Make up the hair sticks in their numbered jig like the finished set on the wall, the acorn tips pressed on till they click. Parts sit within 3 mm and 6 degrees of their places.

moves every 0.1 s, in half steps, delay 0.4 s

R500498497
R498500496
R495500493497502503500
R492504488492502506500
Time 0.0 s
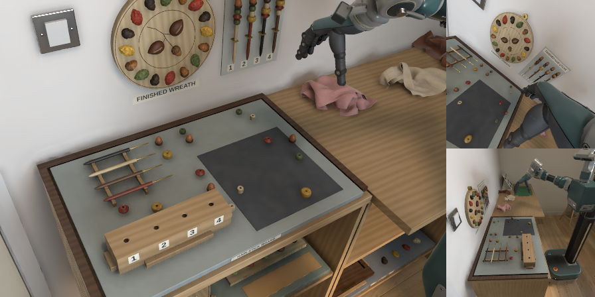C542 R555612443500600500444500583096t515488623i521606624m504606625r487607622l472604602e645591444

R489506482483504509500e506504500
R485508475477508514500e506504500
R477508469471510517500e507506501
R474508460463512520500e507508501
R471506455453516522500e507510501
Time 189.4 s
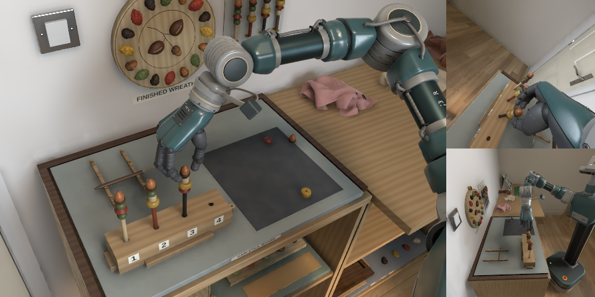C542 R487643396506600503414507449024t515527625i524566625m507566625r490540566l478539559e582593433

Re491548510
hold
hold
hold
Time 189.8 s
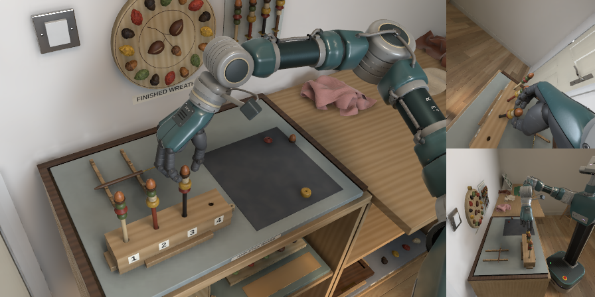C542 R487643396506600503414507449024t515527625i524566625m507566625r490540566l478539559e581603437

R499472499t500502499i500499500
R494450503500502500500t500506499i500498500m499498500r500500499
R481456518494512503500t500503500r500500501
R468488533487526505500t500502500m500499500r500500501
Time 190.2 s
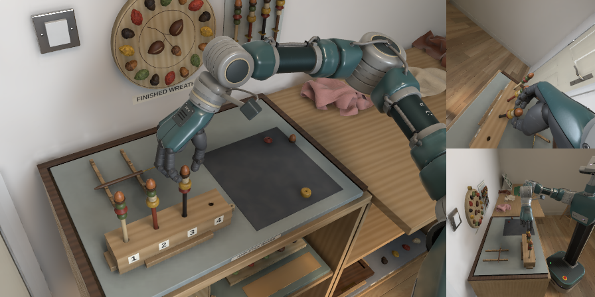C542 R487643396506600503414507449024t515527625i524566625m507566625r490540566l478539559e580607437

R462516539483534506500t500505499i499497499m500497499r500500498l501501498
R466530534482536505500t500501500i500499500m501500500r500500499l501500500
R472534528483534506500t500499500m500499500r500500501l500500501e512518508
R477534525482536508500m500500501r500500501
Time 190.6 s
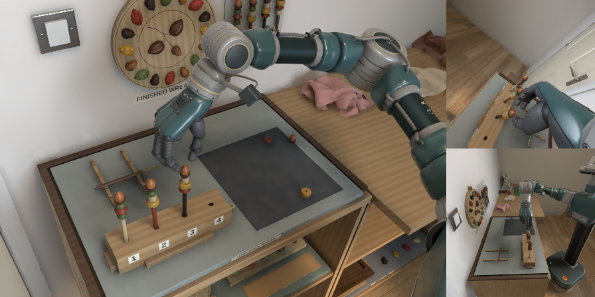C542 R485636398505600500411504454019t515531624i524565625m506565625r490540566l478539559e579605436

R478532524482536508500
R480532522483536506500
R478532521483534506500
R480532519483534506500
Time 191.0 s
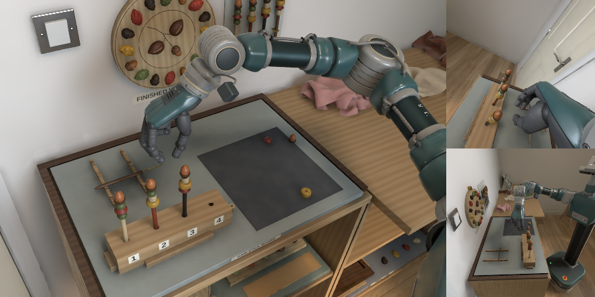C542 R477642405499599487403496477017t515532624i524564625m506564625r490540566l479539559e581609438

R481532521483536506500
R483532519483536506500e510510504
R483532519483536506500e506508503
R483532519483534506500e501508501
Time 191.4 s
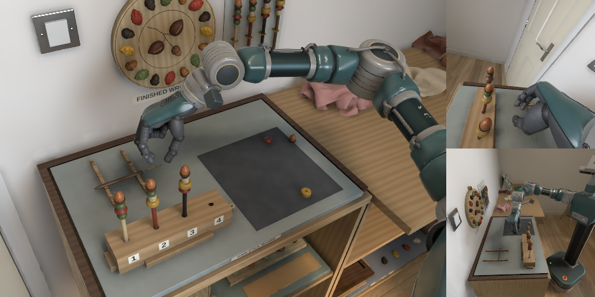C542 R473649410490596476400490503018t515531624i524564625m506564626r490540566l478539560e582613439

R483530519483534506500e499514501
R483532519482536508500
R481532518482536508500
R481534518483536506500
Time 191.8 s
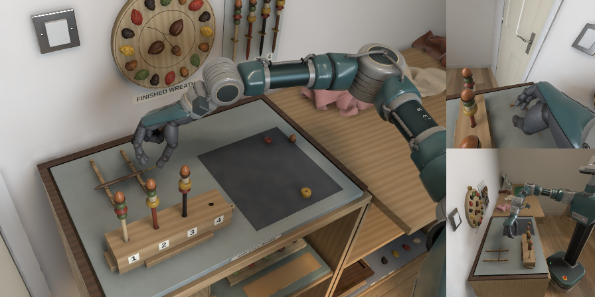C542 R468655414479592468405488529018t515531624i524564625m506564626r490540566l478539560e583614440

R480532519483536506500
R480534519483536506500
R477536522483536506500
R476538524483536506500
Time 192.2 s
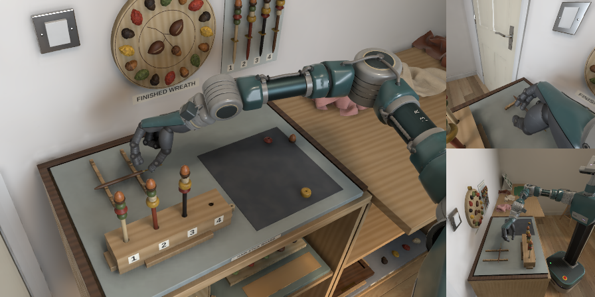C542 R464662419466586463416489552018t515531624i524564625m506564626r490540566l478539560e583618440

R473540527482536508500
R469540528483534506500e470534489
R467538530487524505500e468526487
R470530527494514503500e468518487
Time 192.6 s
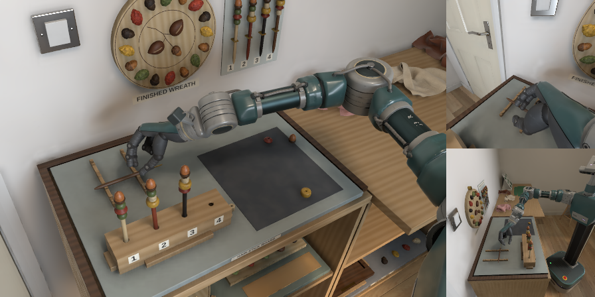C542 R459669424453580463432494573018t515531624i524564625m506564626r490540566l478539560e579625439

R484516515
R494504503500502500500
hold
hold
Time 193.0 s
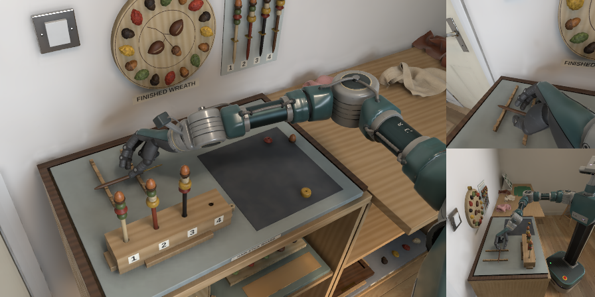C542 R452677430443574465448500585018t515531624i524564625m506564626r490540566l478539560e574630437

R501512496
R500528494500502500500
R500534497
R500526497t500502500i500497500m500497500
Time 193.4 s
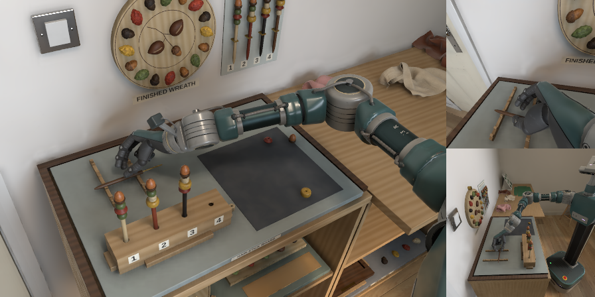C542 R450678432442574466449500586018t515531624i524564625m506564626r490540566l478539560e573631437

R501518499t500504500i500495500m500495500
R501512496i500495500m500494500
Rt500504500i500495500m500494500
Rt500504500i500495500m500494500
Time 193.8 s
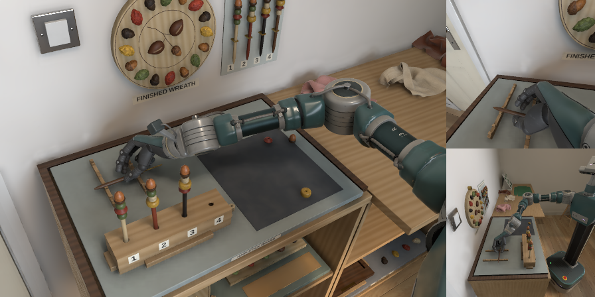C542 R450683431442574466450500587018t515531624i524564625m506564626r490540566l478539560e572634436

Ri500494500m500494500
Rt500504500i500497500m500494500
Rt500503499i499498499m500498499l501500499
Rt501508497i499497498m499498498r500500498l501500498
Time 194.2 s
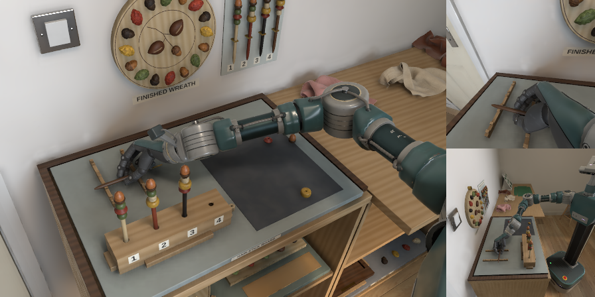C542 R450685431442574466450500587007t515535624i524558626m506557626r490540566l478539560e572635436

Rt501512495i498495497m499497496r500500497l501500497
Rt501510497i499495498r500500497
Rt501507498m500497498r500500497l501500497
Rt500505498m500498499r500500497
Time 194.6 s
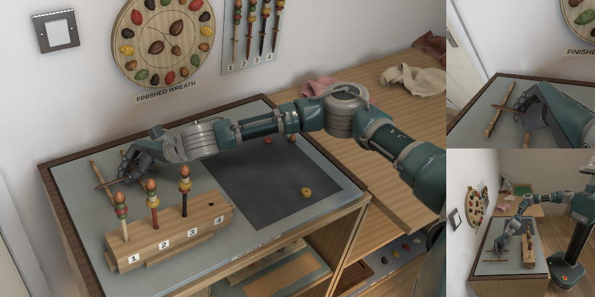C542 R450685431442574466450500587004t515536625i524556626m507554626r490540566l479539559e572635436

Rl500500498
Rr500500497l500500498
Rl500500498
R501494499
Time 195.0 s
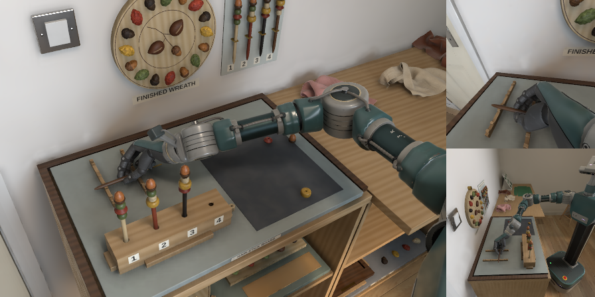C542 R450685431442574466450500587002t515538624i524556625m506554624r490540562l479539556e572635436

R501486499m500498500r500501498l500501498
R500468497
R501448496501498501500e504472504
R504428496509492502500i499496499r499501499l500501499e507460507
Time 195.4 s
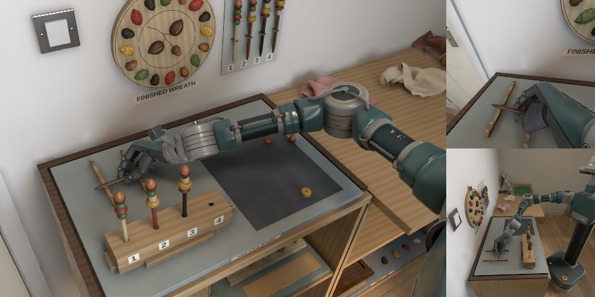C542 R450685431442574466450500587003t515537623i524556625m506554625r490540559l479539554e572635436

R507414495517484505500e516454509
R510414492523476507500
R511418491526472507500r500502499l500501500
R511428491527472506500
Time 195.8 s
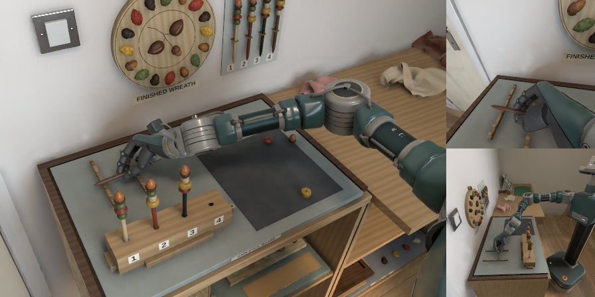C542 R450678431442574466449499586003t515537624i524555625m506553625r490541558l479540552e573630437

R512432489529472507500
R514436488527472509500e524470506
R516438488527472509500e523466505
R516442488527472509500e524464503
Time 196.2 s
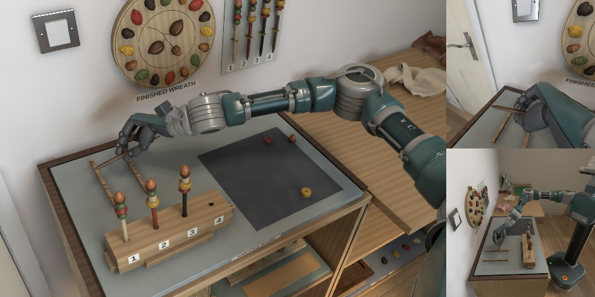C542 R452662430444577469436483575003t515537624i524555626m506553625r490542557l478542551e578622439

R518446486527474509500
R518448486527474509500
R521448486527472509500
R522452485529472507500
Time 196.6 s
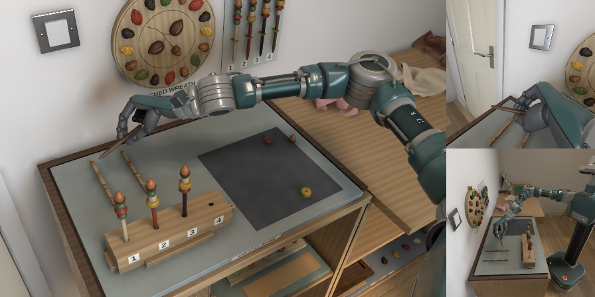C542 R455649429445580474425466556003t515537624i524555626m506553625r490543556l478542551e583615440

R523452483529472507500
R525454482529472507500
R526456483527472509500
R527458482527472509500
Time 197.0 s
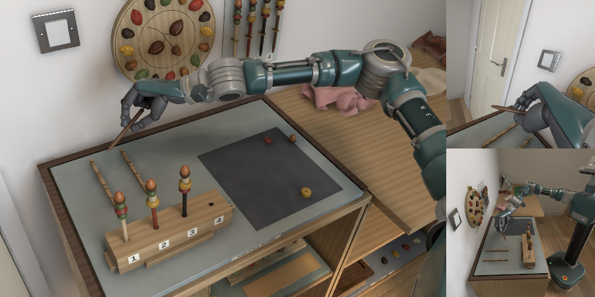C542 R459638427445581479418453533003t515537624i524555626m506553625r490543556l478542551e588609440

R529460480529472507500
R530462479529472507500t502507498i499496498
R531464477529472507500
R534466477529472507500
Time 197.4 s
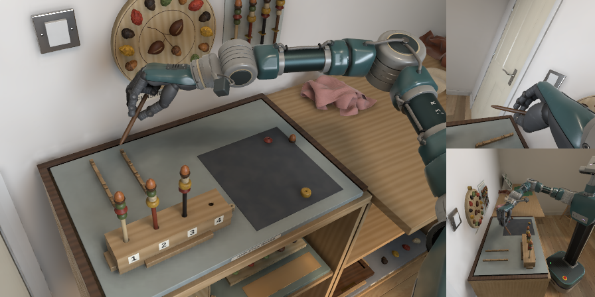C542 R463629425444581484417444507003t515537624i524555626m506553625r490543556l478542551e593607440

R536468476529472507500
R537472477529472507500
R538476475527472509500
R541480475527472509500
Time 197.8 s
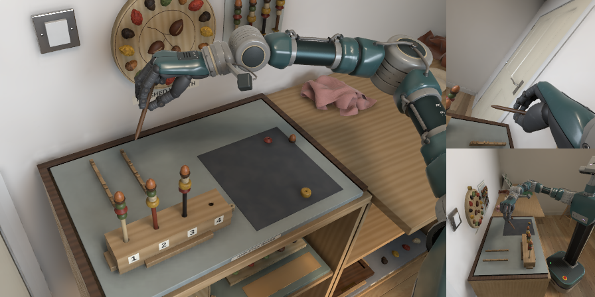C542 R469622421442581489422441480003t515537624i524556625m506553625r490543556l478542551e597611442

R543484474529472507500e520506502
R545492474529472507500
R545500471527472506500
R547510472526472507500
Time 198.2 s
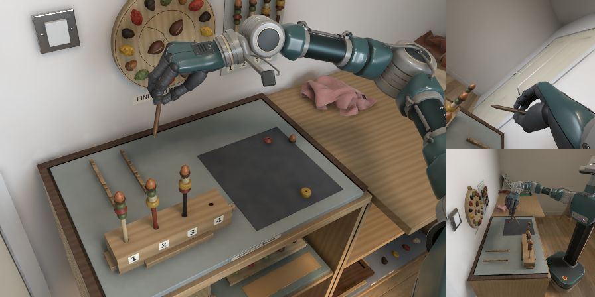C542 R477616417439579493432443454003t515537624i524556625m506553625r490543556l478542551e601614442

R544518472527472509500
R541530475529472507500t501506499
R537536477529472507500
R533544481527472506500
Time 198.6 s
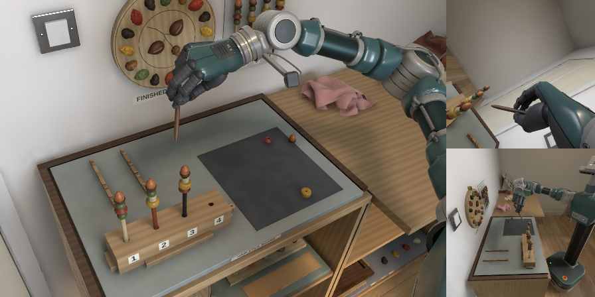C542 R486615413436577497446451432003t515537624i524556625m506553625r490543556l478542551e606616443

R530550482527472506500
R525556485527472509500e517514499
R522560485527472509500
R518566489529472507500
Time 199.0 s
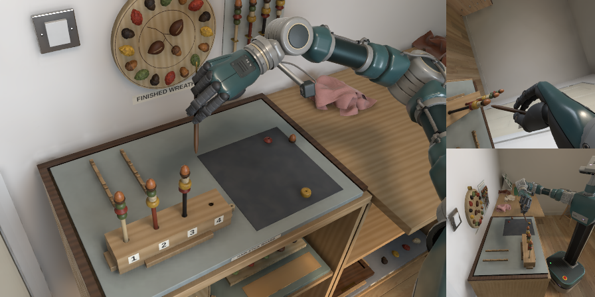C542 R494621408432573499463464414003t515537624i524556625m506554625r490543556l478542551e610620443

R515570489527472506500
R512576492526474507500
R510578492522478506500
R505572494516486503500
